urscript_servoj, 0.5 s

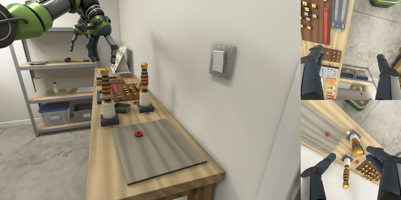R joints -44 46 70 -43 -112 -100, 577 166 295, 3 4 -100, -60 80 2, 74, tips 0 -46 145, 12 45 146, -12 45 146. L joints 43 76 10 -29 -115 -48, 534 708 297, 0 0 -100, -100 0 0, 126, tips 0 75 145, 12 -74 147, -12 -74 147. Torso joints 779. Base. Camera 475 -524 383, 37 85 -36, 92 -40 0
servoj([-0.7694, 0.7974, 1.2239, -0.7466, -1.9589, -1.7386]) # right
rq_move(105) # right
set_thumb([0.000, -0.046, 0.145]) # right
set_index([0.012, 0.045, 0.146]) # right
set_middle([-0.012, 0.045, 0.146]) # right
servoj([0.7485, 1.3202, 0.1814, -0.5018, -2.0018, -0.8435]) # left
rq_move(0) # left
set_thumb([0.000, 0.075, 0.145]) # left
set_index([0.012, -0.074, 0.147]) # left
set_middle([-0.012, -0.074, 0.147]) # left
set_torso([0.779])
set_base([0.000, 0.000, 0.0000])

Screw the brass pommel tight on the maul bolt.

servoj([-0.6773, 0.5746, 1.6472, -0.6248, -1.8121, -2.1356]) # right
rq_move(104) # right
set_index([0.012, 0.046, 0.146]) # right
servoj([0.7489, 1.3190, 0.1831, -0.5020, -2.0018, -0.8440]) # left
